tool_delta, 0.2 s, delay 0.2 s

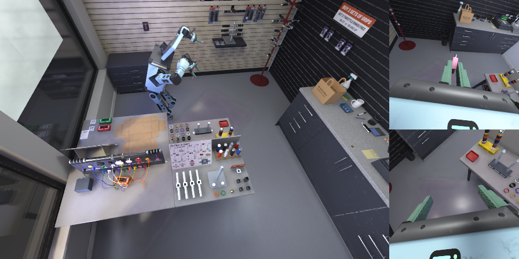R 67 1165 1581, 61 75 -25, -39 1 -92, 108. L 109 989 1937, 90 44 -7, -8 -1 -100, 12. Base. Camera 1642, 3 82 57, 100 -3 0

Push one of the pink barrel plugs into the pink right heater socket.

R500500500 L500500499500500500489 B519503497
